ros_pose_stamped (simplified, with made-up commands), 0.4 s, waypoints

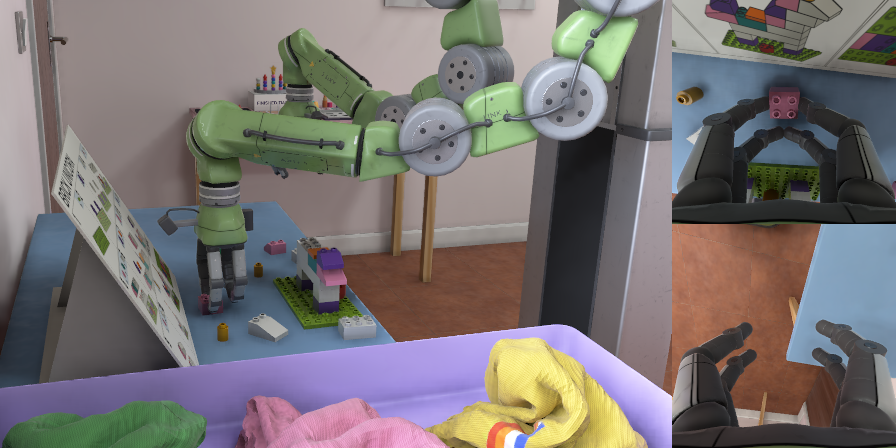R 261 -535 100, 0 0 -100, 99 17 0, 70, tips 18 -43 147, 18 44 147, -18 43 147, -18 -43 146. L 536 -53 20, 0 0 -100, 3 -100 0, 26, tips 18 21 147, 18 -21 147, -18 -6 142, -18 7 142. Base. Camera 749 996 460, -34 -90 -29, -94 35 3
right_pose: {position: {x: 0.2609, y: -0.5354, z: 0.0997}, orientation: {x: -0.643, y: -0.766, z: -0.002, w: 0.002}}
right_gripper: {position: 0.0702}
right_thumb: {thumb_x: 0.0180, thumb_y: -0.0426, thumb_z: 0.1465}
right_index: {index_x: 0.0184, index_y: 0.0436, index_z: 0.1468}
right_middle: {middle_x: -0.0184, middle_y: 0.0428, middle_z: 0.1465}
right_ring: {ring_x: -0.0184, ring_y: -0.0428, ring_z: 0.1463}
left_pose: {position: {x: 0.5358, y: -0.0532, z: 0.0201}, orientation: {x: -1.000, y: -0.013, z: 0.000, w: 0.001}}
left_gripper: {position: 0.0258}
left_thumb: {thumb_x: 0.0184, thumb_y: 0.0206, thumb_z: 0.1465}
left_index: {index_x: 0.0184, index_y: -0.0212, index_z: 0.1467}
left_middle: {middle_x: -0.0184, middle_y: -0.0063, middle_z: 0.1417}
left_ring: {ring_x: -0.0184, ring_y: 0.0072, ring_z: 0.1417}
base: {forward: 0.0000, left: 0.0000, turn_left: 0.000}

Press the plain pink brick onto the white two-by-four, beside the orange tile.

right_pose: {position: {x: 0.2612, y: -0.5354, z: 0.0997}, orientation: {x: -0.643, y: -0.766, z: -0.001, w: 0.002}}
right_gripper: {position: 0.0701}
right_thumb: {thumb_x: 0.0180, thumb_y: -0.0428, thumb_z: 0.1465}
right_index: {index_x: 0.0184, index_y: 0.0433, index_z: 0.1468}
right_ring: {ring_x: -0.0184, ring_y: -0.0426, ring_z: 0.1463}
left_pose: {position: {x: 0.5318, y: -0.0534, z: 0.0532}, orientation: {x: -0.999, y: -0.034, z: 0.001, w: 0.001}}
left_gripper: {position: 0.0100}
left_thumb: {thumb_x: 0.0184, thumb_y: -0.0107, thumb_z: 0.1312}
left_index: {index_x: 0.0184, index_y: 0.0223, index_z: 0.1223}
left_middle: {middle_x: -0.0184, middle_y: 0.0192, middle_z: 0.1261}
left_ring: {ring_x: -0.0184, ring_y: -0.0186, ring_z: 0.1265}
